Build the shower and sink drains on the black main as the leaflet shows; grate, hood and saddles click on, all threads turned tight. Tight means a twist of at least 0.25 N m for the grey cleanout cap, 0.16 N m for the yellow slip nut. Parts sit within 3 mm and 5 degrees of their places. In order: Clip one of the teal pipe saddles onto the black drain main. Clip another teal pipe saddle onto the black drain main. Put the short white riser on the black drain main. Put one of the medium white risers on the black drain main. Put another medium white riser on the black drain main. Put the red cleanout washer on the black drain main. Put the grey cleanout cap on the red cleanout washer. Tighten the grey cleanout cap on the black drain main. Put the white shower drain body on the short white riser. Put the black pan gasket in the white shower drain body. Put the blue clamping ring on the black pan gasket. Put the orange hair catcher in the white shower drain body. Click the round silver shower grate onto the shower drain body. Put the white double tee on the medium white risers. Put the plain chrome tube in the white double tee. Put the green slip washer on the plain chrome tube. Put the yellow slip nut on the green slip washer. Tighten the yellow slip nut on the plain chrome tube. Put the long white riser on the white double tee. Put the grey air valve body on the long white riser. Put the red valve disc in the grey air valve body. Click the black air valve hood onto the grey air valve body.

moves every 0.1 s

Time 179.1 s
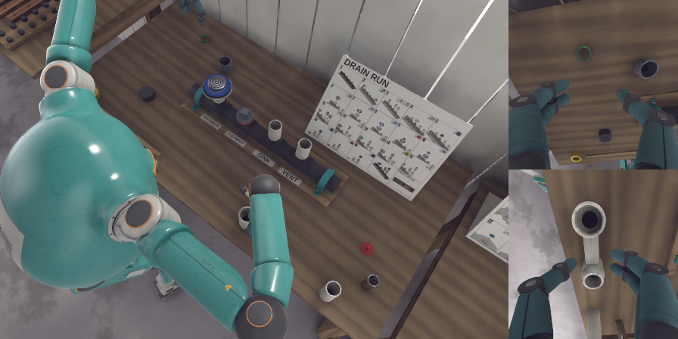C563 R505753334500600500566500575049t500467646i512533647m488532647e503672262 L444736526500600500565500424069t500544645i512457646m488458646e382667485

R497527499t500501500i500499500m500499500
R498528500t500500501i500499500
R499526500t500498500i500501500
R500522500
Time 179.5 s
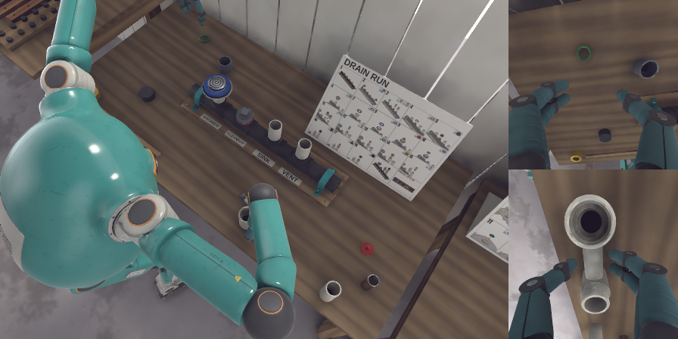C563 R504765333499600500566500575046t500468645i512531647m488531647e506674265 L444736526500600500565500424069t500544645i512457646m488458646e382667485

R500513500
hold
hold
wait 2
Rt500503500i500496500m500496500
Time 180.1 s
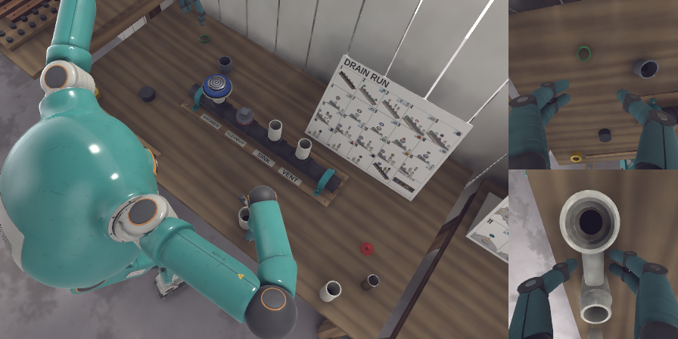C563 R504767333500600500566500575046t500468645i512531647m488531647e507675266 L444736526500600500565500424069t500544645i512457646m488458646e382667485

Rt500511500i500488500m500488500
Ri500488500m500488500
Rt500511500i500489500m500489500
Rt500504501i500498500m500495500
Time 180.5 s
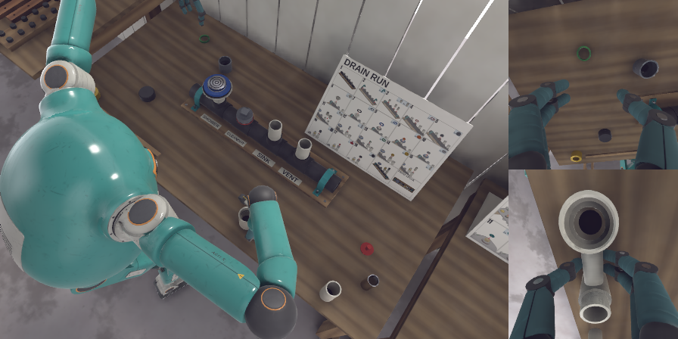C563 R504766333500600500566500575027t500477646i512521647m488521647e507675266 L444736526500600500565500424069t500544645i512457646m488458646e382667485

Rt500514495i500488496m500489496
Rt500530484i500476489m500477489
Rt500540474i500466483m500467483
Ri500467483
Rt500539475i500466483m500466483
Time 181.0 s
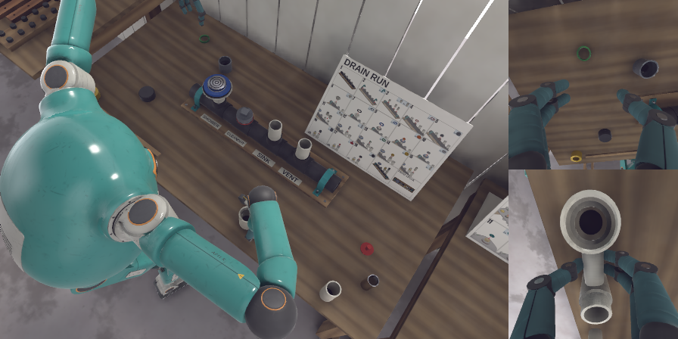C563 R504767333500600500566500575023t500480644i512520646m488520646e507675266 L444737526500600500565500424069t500544645i512457646m488458646e382667485

hold
hold
R500490500500497500500
R500479501500492500500
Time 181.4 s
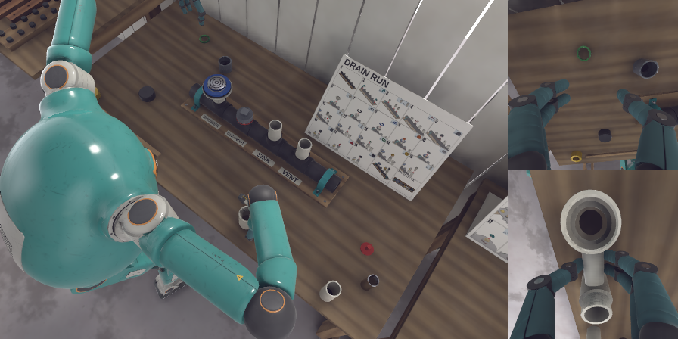C563 R504764333500600500563500577023t500480644i512520646m488520646e507675265 L444737526500600500565500424069t500544645i512457646m488458646e382667485

R501474503500481500500
R501473506500470499500
R503475512500465499500e502492507
R504478517499463500500e508491514
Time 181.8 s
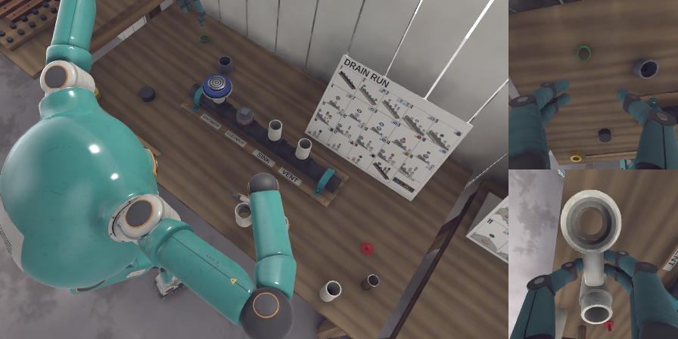C563 R505753337500600500524499597023t500480644i512520646m488520646e506672265 L444736526500600500565500424069t500544645i512457646m488458646e382667485

R505482521499463500500e511491519
R505485523500464500500
R506486524500464500500
R506486523500464500500
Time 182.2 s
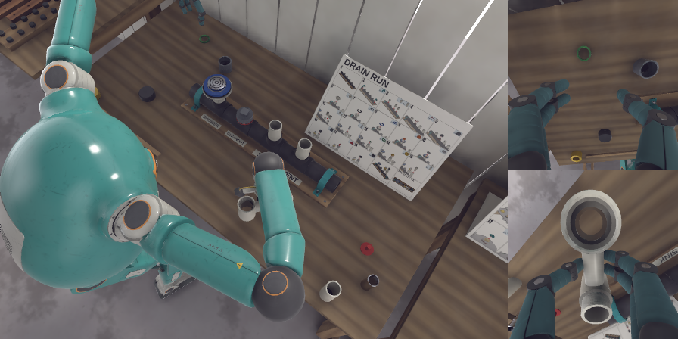C563 R507747346500600500477500597023t500480644i512520646m488520646e510669274 L444737526500600500565500424069t500544645i512457646m488458646e382667485

R506486524500464500500
R505486524500464499500e508491522
R505486524500463499500e507491522
R506486524501463500500e506493521
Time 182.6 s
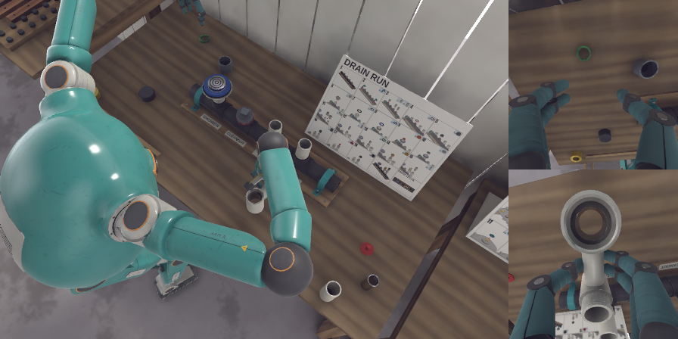C563 R510741357500600500425500566023t500480644i512520646m488520646e514666283 L444737526500600500565500424069t500544645i512457646m488458646e382667485

R506486524501463500500
R506486524500464499500
R505487524500464499500
R505487524500463500500
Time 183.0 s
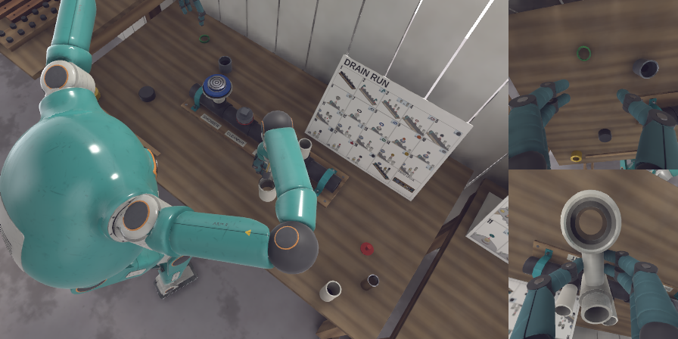C563 R513735368500600500402500518023t500480644i512520646m488520646e517664293 L444737526500600500565500424069t500544645i512457646m488458646e382667485

R506486523500463500500e503495522
R506486523500464499500e503496522
R505486524501464499500e502496522
R506487524500464500500
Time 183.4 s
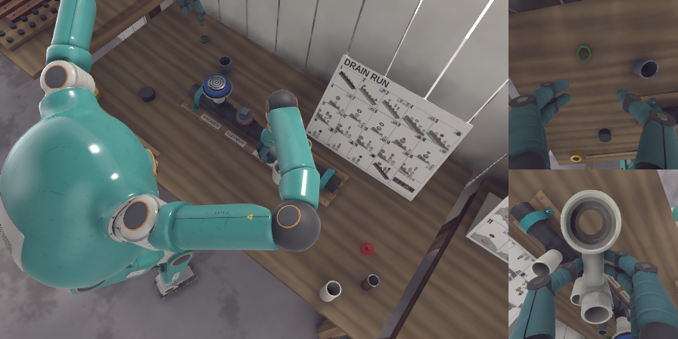C563 R515730377500600500405500470023t500480644i512520646m488520646e518662302 L444736526500600500565500424069t500544645i512457646m488458646e382667485

R506486523500464500500
R505487522501465499500
R504489519501471499500
R503492514500478500500e500499514
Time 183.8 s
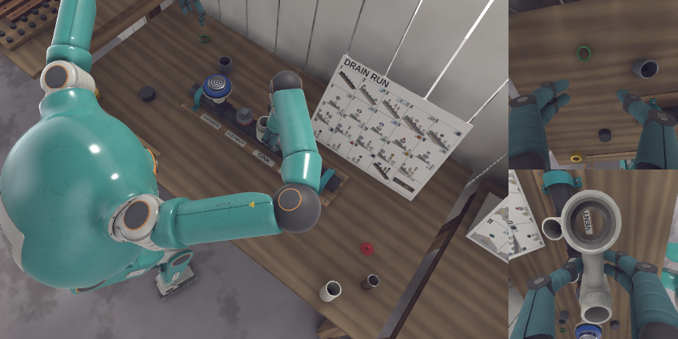C563 R517725386500600500430500428023t500480644i512520646m488520646e519663311 L444736526500600500565500424069t500544645i512457646m488458646e382667485

R502495507500488500500e499497507
hold
hold
hold
R507501508499500500500
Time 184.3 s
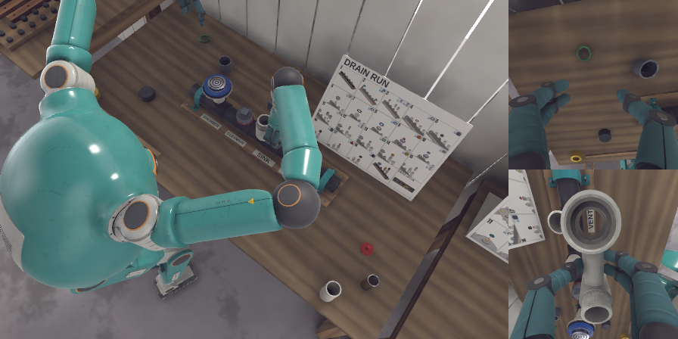C563 R518724388500600500438500421023t500480644i512520646m488520646e519662313 L444737526500600500565500424069t500544645i512457646m488458646e382667485

R514502517499500501500
R518504523498499501500
R518504524498499501500
R514504518
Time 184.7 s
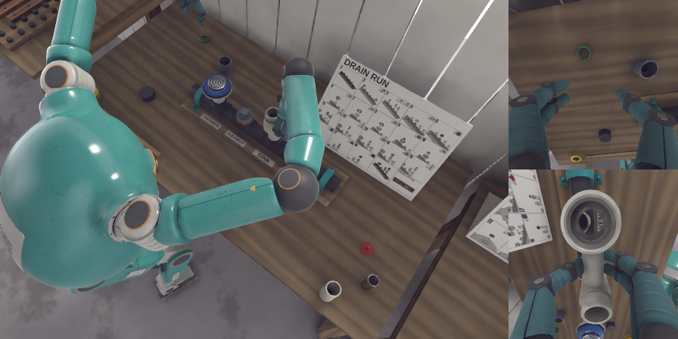C563 R525726397499600497439497421023t500480644i512520646m488520646e520665324 L444737526500600500565500424069t500544645i512457646m488458646e382667485

R509505511
R504507505e499500505
R501509502
R500510500
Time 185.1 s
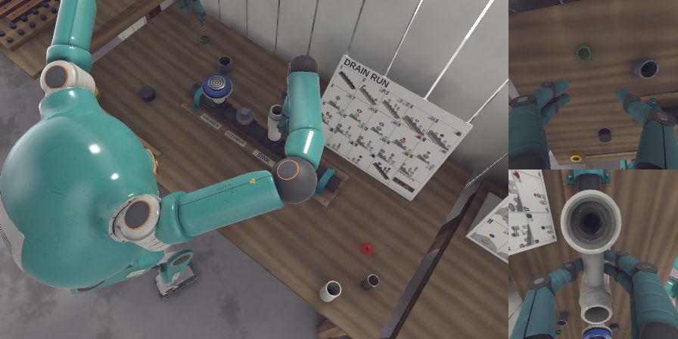C563 R527728400499600497439497421023t500480644i512520646m488520646e519666327 L444737526500600500565500424069t500544645i512457646m488458646e382667485

R500511500
R500511500
R500514499
R501516499t500538476i500465482m500465482
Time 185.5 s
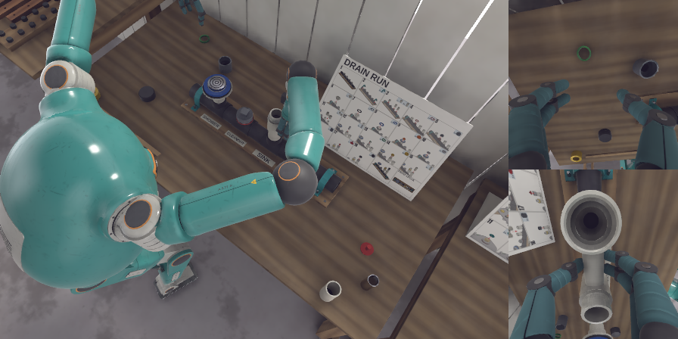C563 R527734400499600497439497421023t500480644i512520646m488520646e520668327 L444736526500600500565500424069t500544645i512457646m488458646e382667485

R501516500
R501514499
R501513499t500539476i500466483m500466483
R501508499
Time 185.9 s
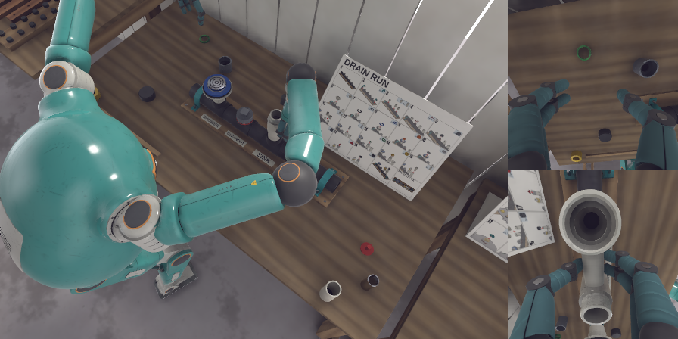C563 R527735400499600498439498421023t500480644i512520646m488520646e520669327 L444736526500600500565500424069t500544645i512457646m488458646e382667485

R501503499
R501502499
hold
hold
hold
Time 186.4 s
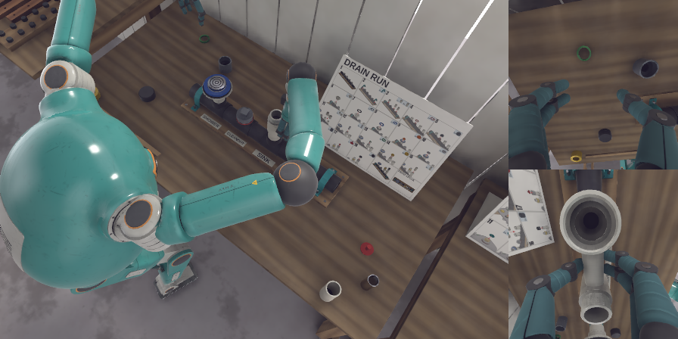C563 R527734400499600497439497421023t500480644i512520646m488520646e520669327 L444736526500600500565500424069t500544645i512457646m488458646e382667485

Rt500531484i500474489m500474489
Rt500511496i500490497m500490497
R501501500t500499500i500501500m500501500
R501499500t500498500i500502500m500502500
R501492499t500497500i500503500m500503500
R500481499t500497500i500503500m500503500e497489500
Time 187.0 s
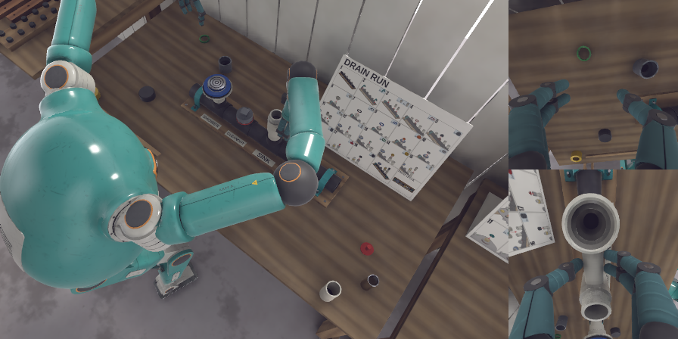C563 R527732400499600497439497421030t500476644i512523646m488523647e520669327 L444737526500600500565500424069t500544645i512457646m488458646e382667485

R500468500t500493501i500506500m500506500e495485500
R500462500t500495501e494483502
R500466500
R499475500
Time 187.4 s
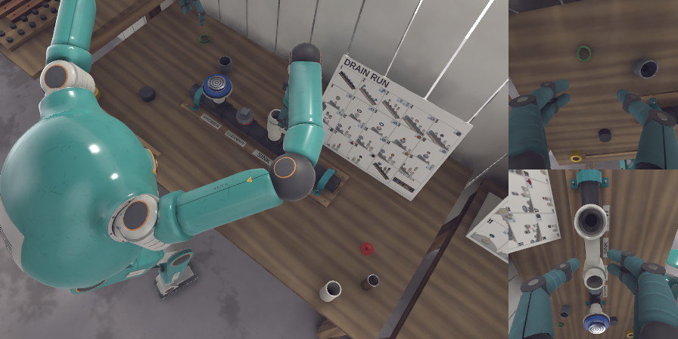C563 R527718400499600497439497421041t500471645i512528647m488528647e518662327 L444736526500600500565500424069t500544645i512457646m488458646e382666485

R499488499t500499500
R500495500
hold
hold
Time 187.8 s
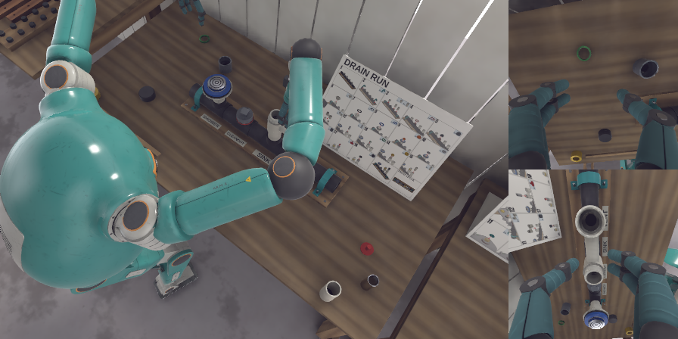C563 R527715400499600497439497421042t500470645i512529647m488529647e517661327 L444737526500600500565500424069t500544645i512457646m488458646e382667485

R502491496500504500500t500497500i500503500m500503500
R505483489500510500500
R514490474500517500500i500503500m500503500
R522505459500522500500e504500462
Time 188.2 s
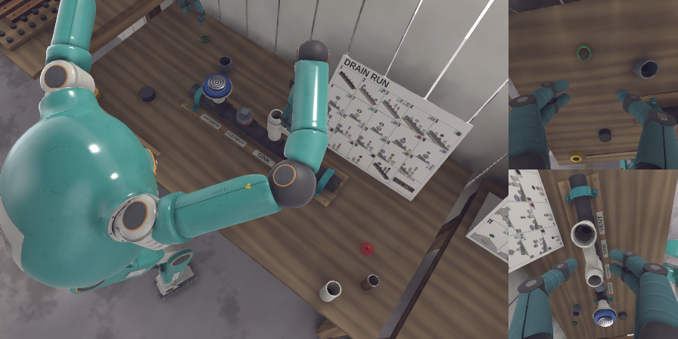C563 R530711394499600498428497430047t500468645i512531647m488531647e518660322 L444737526500600500565500424069t500544645i512457646m488458646e382667485

R527516450500524500500e504504455
R527519449500524500500e502508453
R526520450500524500500e500510456
R527519450500525500500e497509458
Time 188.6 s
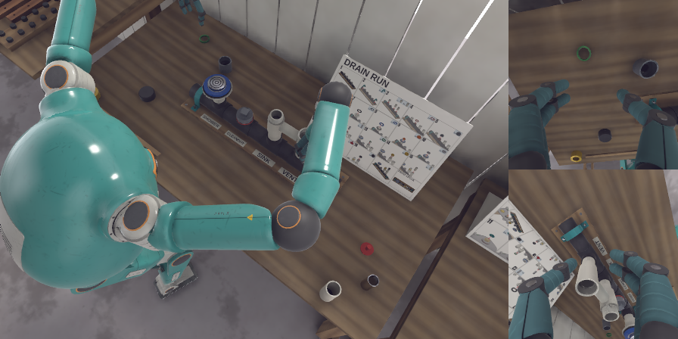C563 R543720370498600499406498465048t500467645i512532647m488532647e519663302 L444737526500600500565500424069t500544645i512457646m488458646e382667485

R527519449500525500500e495508461
R526520450500524500500
R527520450500524500500
R528520450500524499500
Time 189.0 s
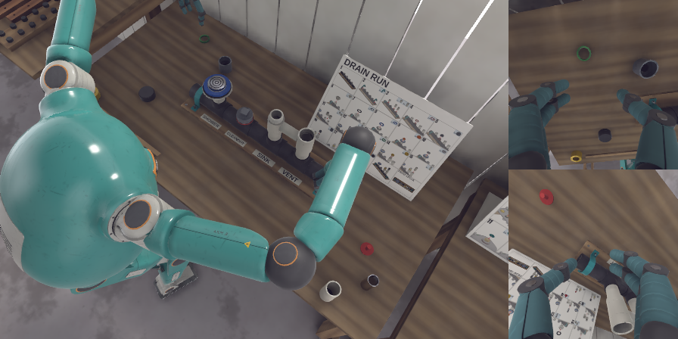C563 R555728348498600500400498501048t500467645i512532647m488532647e516667286 L444736526500600500565500424069t500544645i512457646m488458646e382667485

R527519450500524499500
R526519450500524499500
R526519450499525500500
R527520449499525500500e493505485
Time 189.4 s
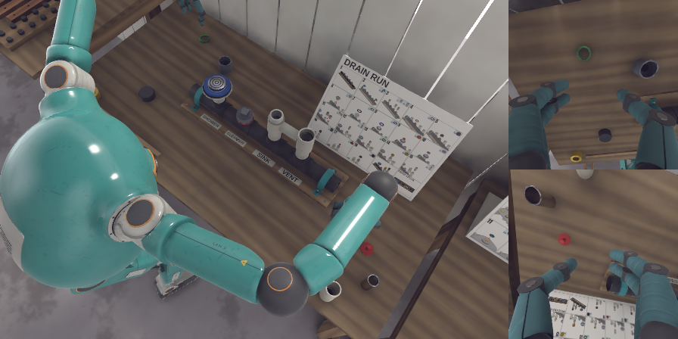C563 R566737326499600500407499538048t500467645i512532647m488532647e513671276 L444736526500600500565500424069t500544645i512457646m488458646e382667485

R527520449500524499500e494505487
R526519451500524499500e496505491
R526519450499525500500
R525518453499523500500
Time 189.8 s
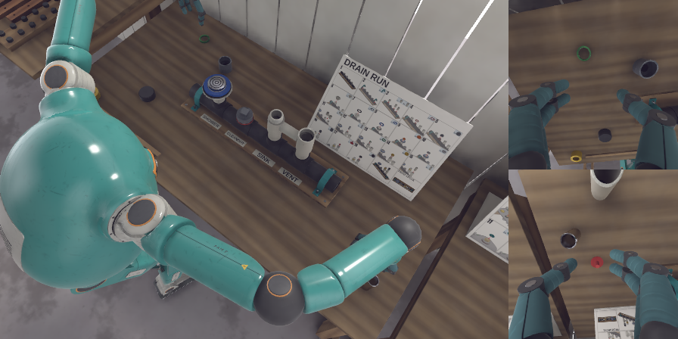C563 R578745304499600500427499569048t500467645i512532647m488532647e511674272 L444736526500600500565500424069t500544645i512457646m488458646e382667485

R520515463500518499500
R514510474500512499500
R507505486499507499500
hold
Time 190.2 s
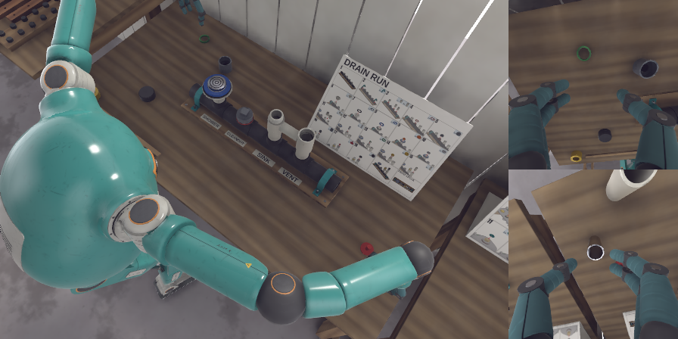C563 R583749295500600500439500579048t500467645i512532647m488532647e512676273 L444736526500600500565500424069t500544645i512457646m488458646e382667485

R500500500500500500500
hold
hold
R499506500
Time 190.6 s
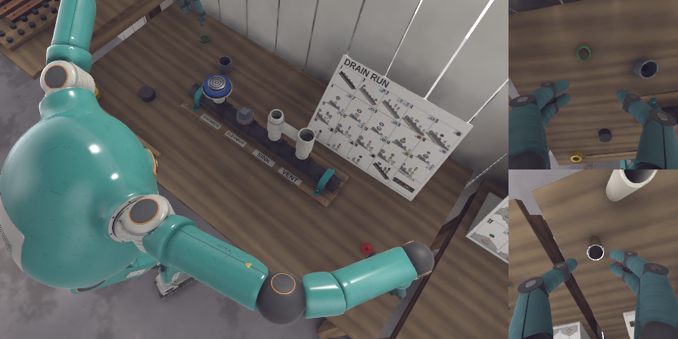C563 R583749294500600500439500579048t500467645i512532647m488532647e512676273 L444736526500600500565500424069t500544645i512457646m488458646e382667485

R498513500t500507499i500494499m500494499
R498518500t500501500i500498500m500498500
R498520500t500511498i500491499m500491499
R499518500t500498501i500501501m500501501
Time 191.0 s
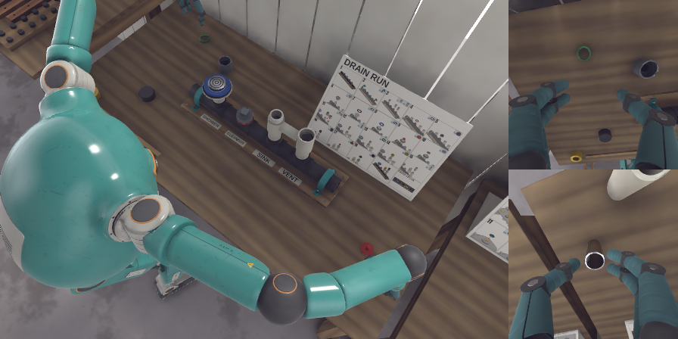C563 R582757294500600500439500579035t500474644i512526646m488526646e513678273 L444737526500600500565500424069t500544645i512457646m488458646e382667485

R500514500t500497501
R500508500m500504500
R500503500i500502500m500502500
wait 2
Rt500504500i500495500m500496500
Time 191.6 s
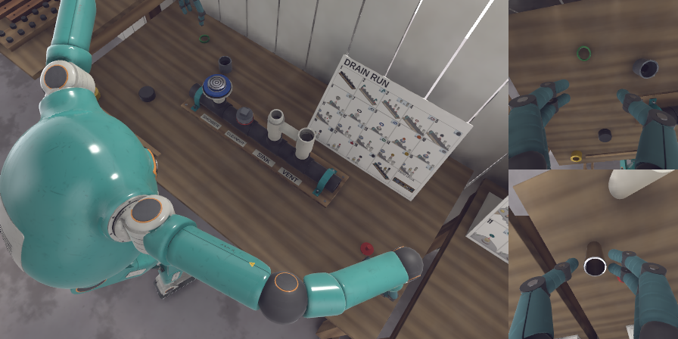C563 R582760294500600500439500579044t500469646i512530647m488530647e513679273 L444736526500600500565500424069t500544645i512457646m488458646e382667485

Rt500512500i500487500m500488500
Rt500512500m500488500
Rt500511500i500489500m500488500
Rt500512496i500491497m500491497
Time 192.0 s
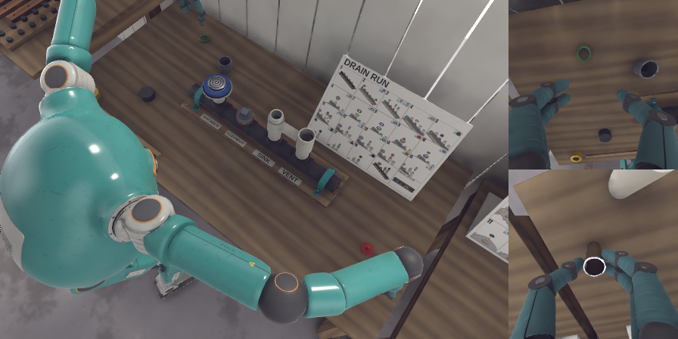C563 R582760295500600500439500579025t500479646i512520648m488521648e513679273 L444736526500600500565500424069t500544645i512457646m488458646e382667485

Rt500527486i500479491m500479491
Rt500540473i500469483m500468483
Ri500468483m500467483
Rm500466482
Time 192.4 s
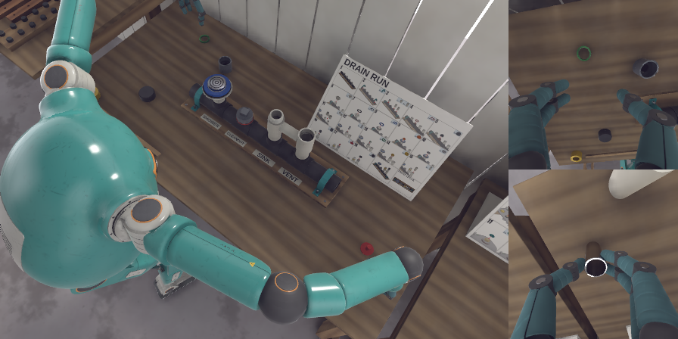C563 R582760294500600500439500579021t500482644i512519647m488521647e513679273 L444736526500600500565500424069t500544645i512457646m488458646e382667485

Rt500536476
hold
Rt500536477
hold
R500498500
R500489500
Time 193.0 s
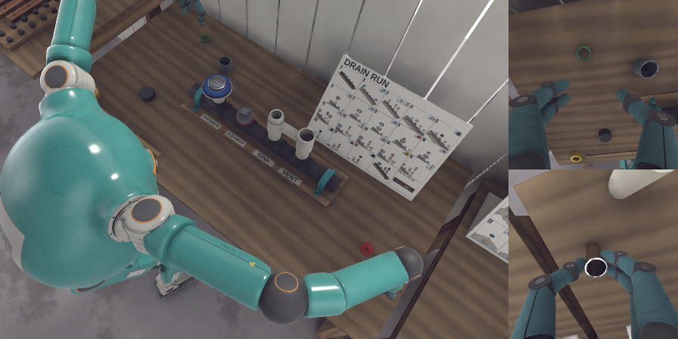C563 R582760294500600500439500579021t500482644i512519647m488521647e513679273 L444736526500600500565500424069t500544645i512457646m488458646e382667485

R498477502
R490467509e490485491
R480462517
R470467527
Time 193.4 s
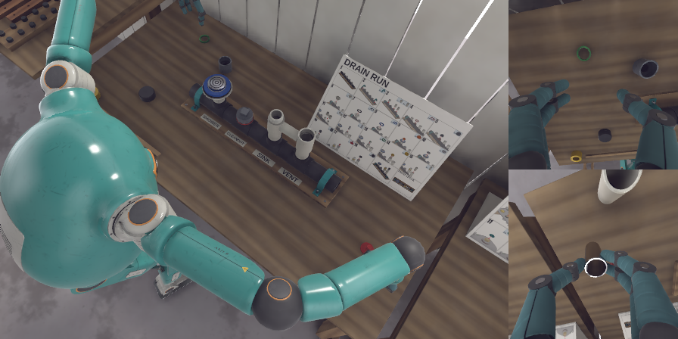C563 R578747298500600500439500579021t500482644i512519647m488521647e510674269 L444736526500600500565500424069t500544645i512457646m488458646e382667485

R463475533
R460479535
R460480536
R460480537
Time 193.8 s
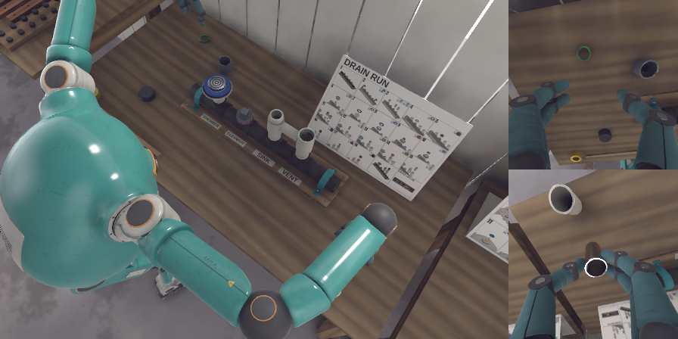C563 R561737313501600500439501579021t500482644i512519647m488521647e505672264 L444736526500600500565500424069t500544645i512457646m488458646e382667485

R460480538
R463480538
R465479540
R468479543e510489519
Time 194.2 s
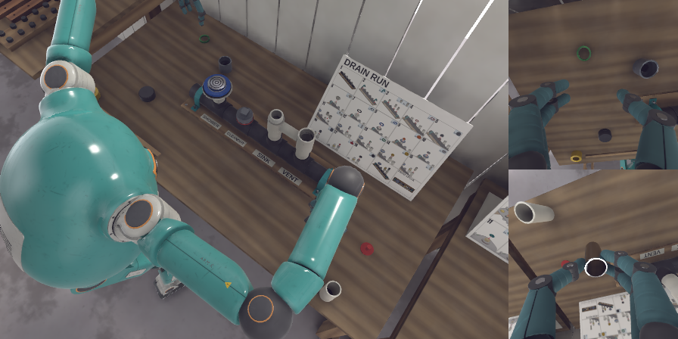C563 R545728330501600500439501579021t500482644i512519647m488521647e506670266 L444736526500600500565500424069t500544645i512457646m488458646e382667485

R470479545
R472478546
R476479547
R479479550
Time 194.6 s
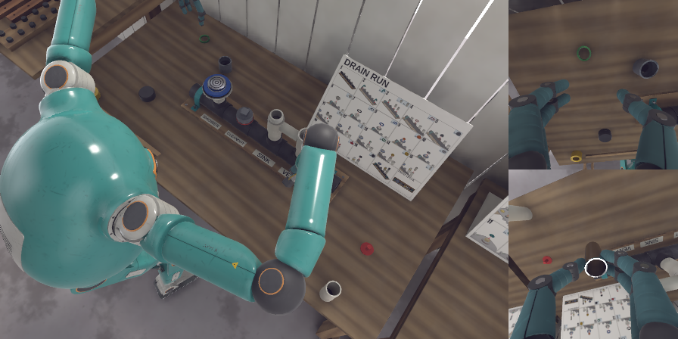C563 R533718350501600500439501579021t500482644i512519647m488521647e511664278 L444736526500600500565500424069t500544645i512457646m488458646e382667485

R482479551e512484544
R486479551500500501500e508482546
R489478553e506484549
R491479553t500536478i500468482m500465481e503486550
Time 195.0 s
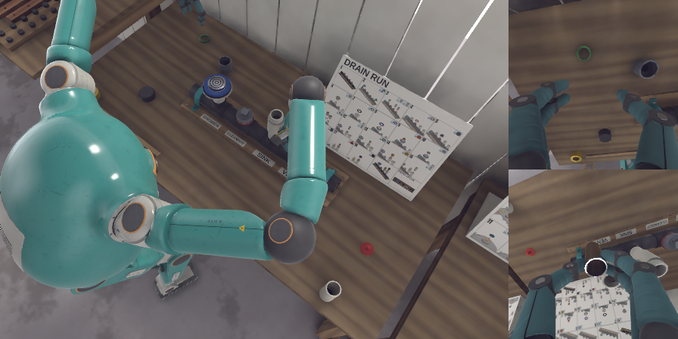C563 R527710370500600499439501579021t500482644i512519647m488521647e516657299 L444737526500600500565500424069t500544645i512457646m488458646e382667485

R493480553e500488552
R494480553e496489553
R494481553e492491553
R493486553501499500500e490495554
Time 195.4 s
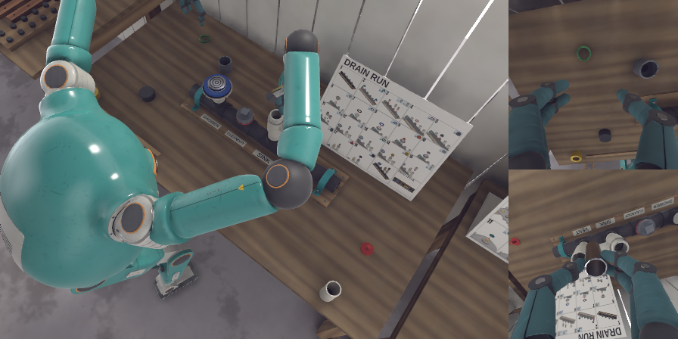C563 R524701393500600499439501579021t500482644i512518646m488520647e514652322 L444737526500600500565500424069t500544645i512457646m488458646e382667485

R494493551e488499551
R496506536
R498515519
R501512506
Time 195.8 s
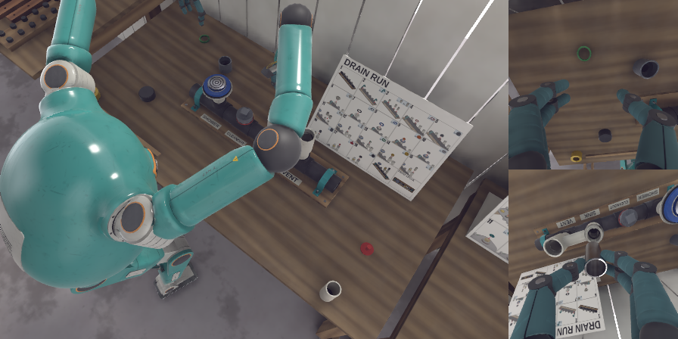C563 R521701411500600499439500579021t500482644i512518646m488520647e511654338 L444737526500600500565500424069t500544645i512457646m488458646e382667485

hold
R500500500
hold
R499500499
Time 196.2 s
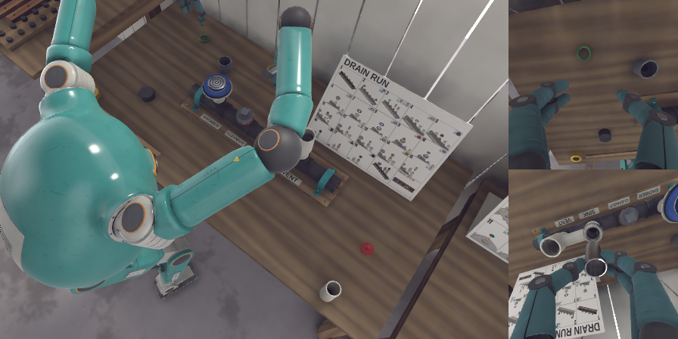C563 R522703412500600500439500579021t500482644i512518646m488520647e511654338 L444736526500600500565500424069t500544645i512457646m488458646e382667485

R493503493502501501500
R487506488504500502500
R488507489503500501500
R492508494502500501500
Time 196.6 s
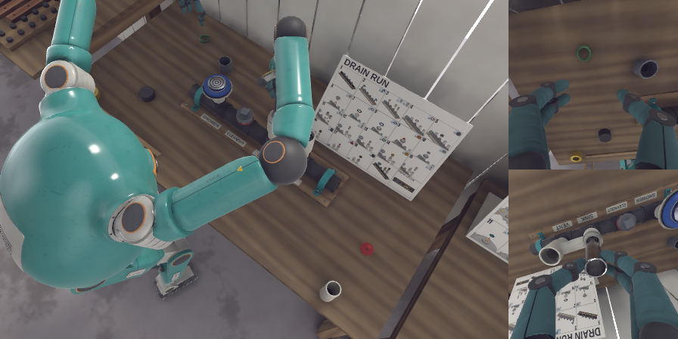C563 R518705408499600504439496579021t500482644i512518646m488520647e513655332 L444736526500600500565500424069t500544645i512457646m488458646e382667485

R496510498
R499511499
R500512500e501502500
R500512500e500500500
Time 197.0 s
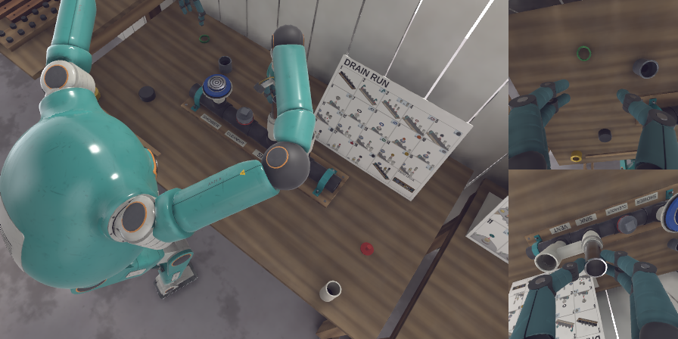C563 R517710408498600505439495579021t500482644i512518646m488520647e515656330 L444737526500600500565500424069t500544645i512457646m488458646e382667485

R500512501e501502500
R500512500t500535479i500468483m500465481e502504500
R500513500e503506500
R500512500
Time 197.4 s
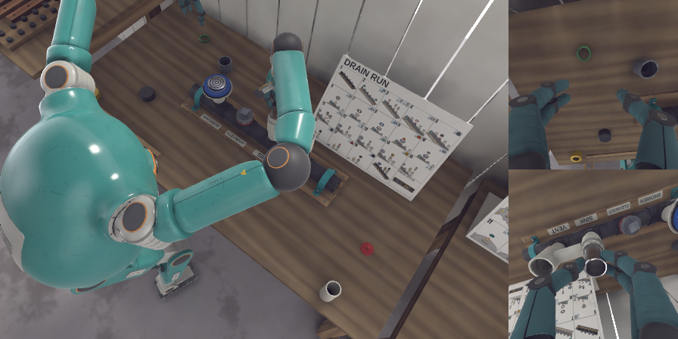C563 R516715408498600505439495579021t500482644i512518646m488520647e515658330 L444737526500600500565500424069t500544645i512457646m488458646e382667485

hold
R501501500
R501501500
hold
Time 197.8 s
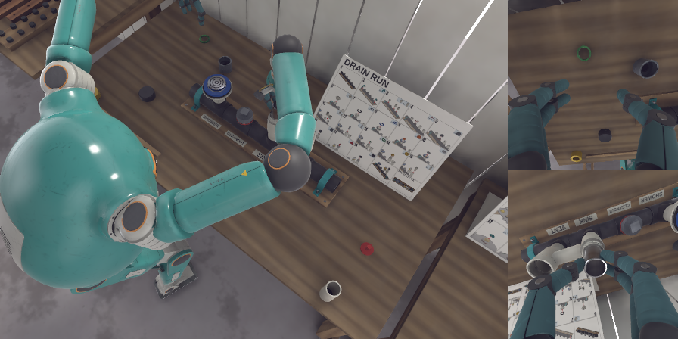C563 R516716408498600505439495579021t500482644i512518646m488520646e516658330 L444737526500600500565500424069t500544645i512457646m488458646e382667485

hold
Rt500520491i500483493m500481492
R500500500t500500499i500499500m500499500
Rt500499500i500501500m500501500
R501498500t500498500i500502500m500502500
R500489500t500498500i500503500m500503500
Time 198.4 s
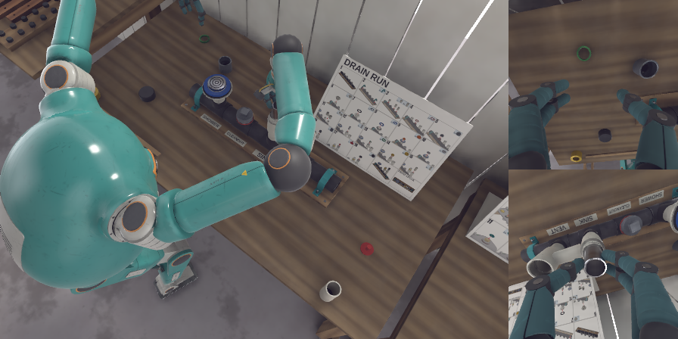C563 R517716408498600505439495579026t500479644i512521647m488523647e516658330 L444737526500600500565500424069t500544645i512457646m488458646e382667485

R500478500t500494501i500507500m500506500
R500473500t500492501i500507500
R500476499t500495501
R499485500m500501500
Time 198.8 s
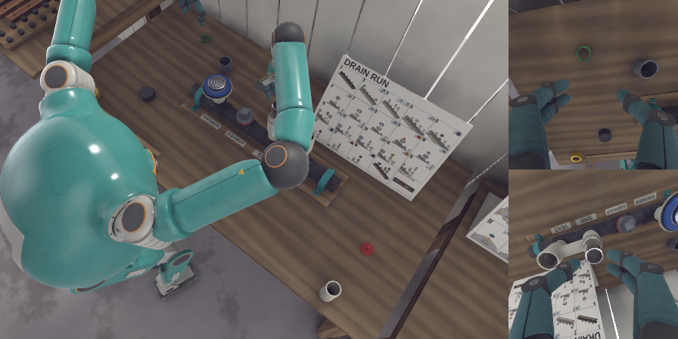C563 R517706408498600505439495579039t500472645i512527647m488528647e514655330 L444736526500600500565500424069t500544645i512457646m488458646e382667485

hold
R500500500
hold
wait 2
R501491497 L501508504t500495500i500505500m500505500
